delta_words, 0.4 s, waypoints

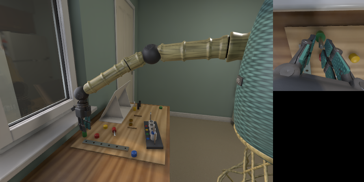R -329 480 776, 0 100 0, 52 0 86, 25. Base. Camera 563, 0 28 96, 100 -1 0

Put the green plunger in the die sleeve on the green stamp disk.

R right 0 tipaway 0 close 25 B500500500
